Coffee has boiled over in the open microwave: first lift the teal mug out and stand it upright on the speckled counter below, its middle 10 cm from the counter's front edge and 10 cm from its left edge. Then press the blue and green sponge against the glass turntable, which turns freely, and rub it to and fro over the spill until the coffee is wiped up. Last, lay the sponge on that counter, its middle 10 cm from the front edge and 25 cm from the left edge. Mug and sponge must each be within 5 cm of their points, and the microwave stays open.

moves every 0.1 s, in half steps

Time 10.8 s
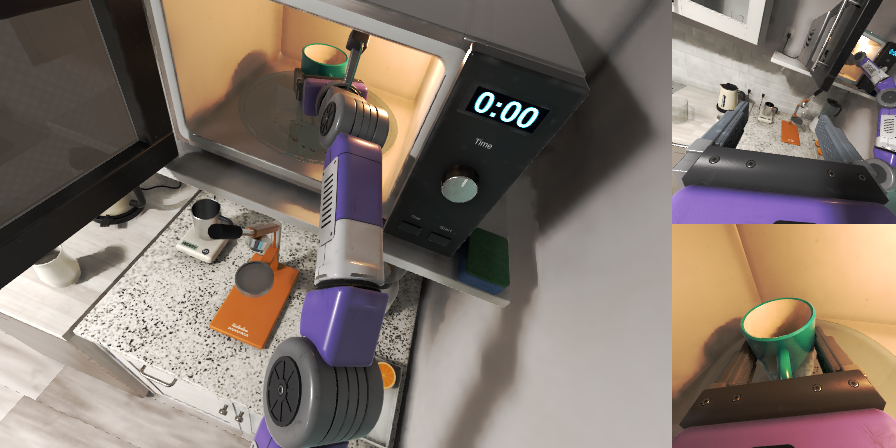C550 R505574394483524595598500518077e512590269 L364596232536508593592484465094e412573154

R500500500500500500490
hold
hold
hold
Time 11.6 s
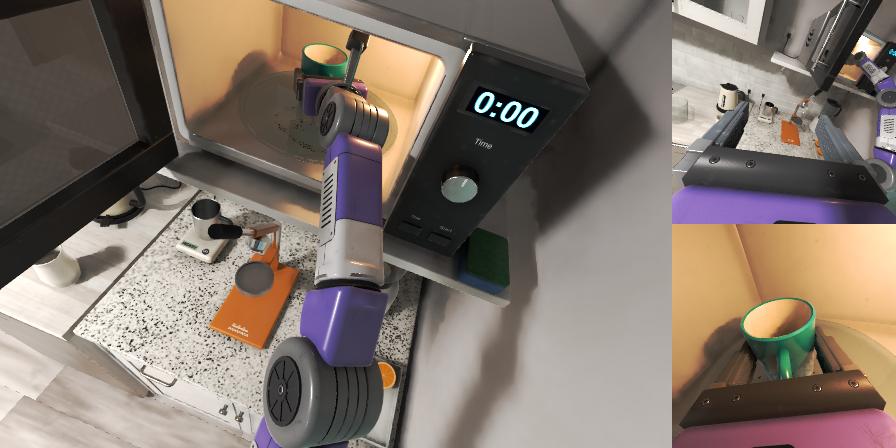C550 R505574394483524595598500518077e512590269 L364596232536508593592484465094e412573154

hold
hold
hold
hold
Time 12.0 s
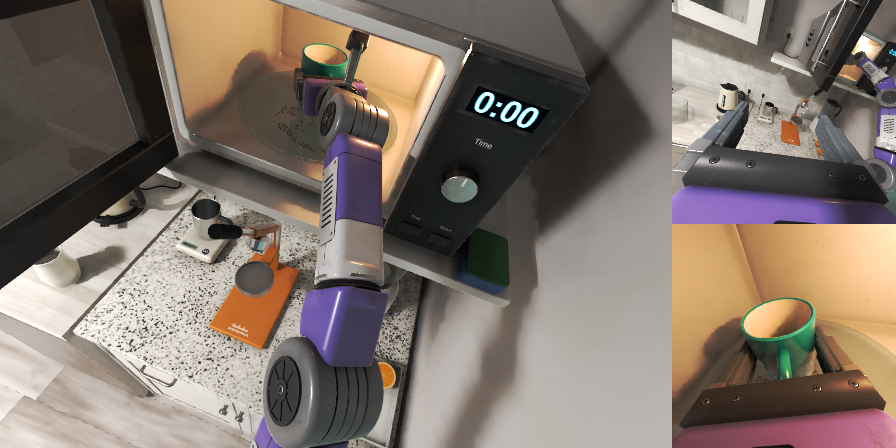C550 R505574394483524595598500518077e512590269 L364596232536508593592484465094e412573154

hold
hold
hold
hold
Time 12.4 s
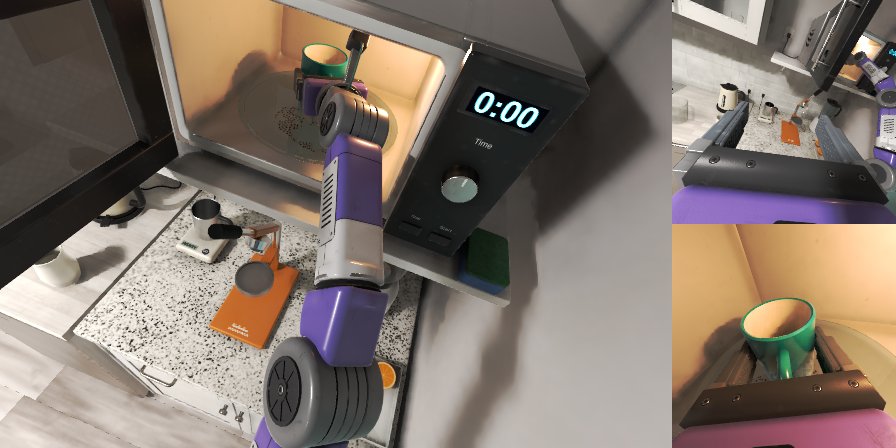C550 R505574394483524595598500518077e512590269 L364596232536508593592484465094e412573154

hold
hold
hold
hold
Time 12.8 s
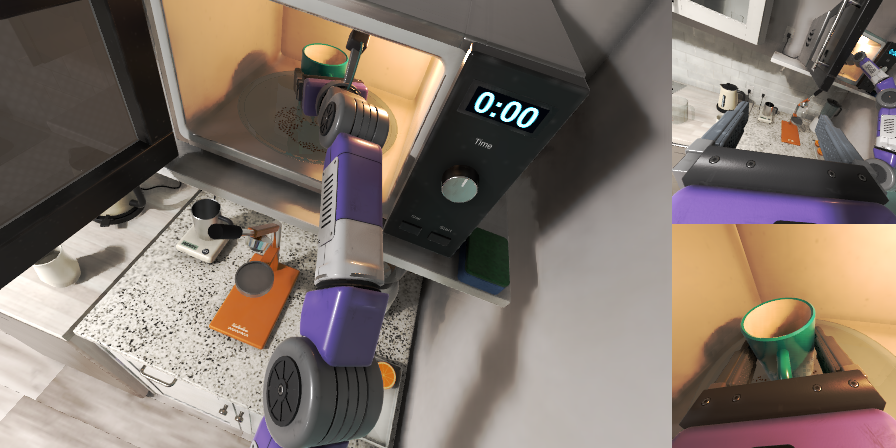C550 R505574394483524595598500518077e512590269 L364596232536508593592484465094e412573154

hold
hold
hold
hold
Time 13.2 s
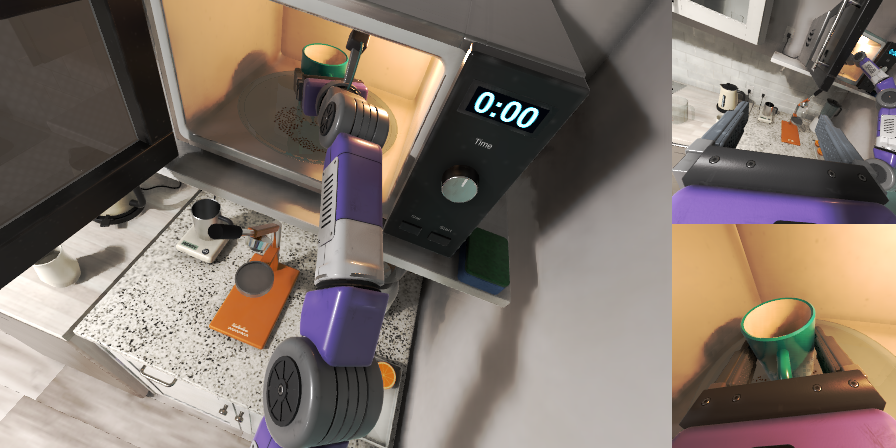C550 R505574394483524595598500518077e512590269 L364596232536508593592484465094e412573154

hold
hold
hold
hold
